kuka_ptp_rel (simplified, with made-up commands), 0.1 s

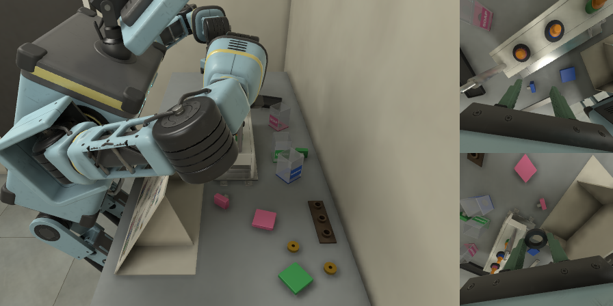R joints 143 30 -92 112 -58 86 -53, 386 -67 250, -12 12 -99, -71 -70 1, 43. L joints 134 64 -88 136 107 -97 28, 348 259 193, 0 1 -100, -71 -71 -1, 57. Torso joints 395. Base. Camera 389 -760 690, 0 80 -60, 100 0 0

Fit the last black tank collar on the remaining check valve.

R: PTP_REL {A1 1.00, A2 -3.35, A3 0.45, A4 -3.55, A5 0.90, A6 0.14, A7 1.42}
R: GRIP(32.5)
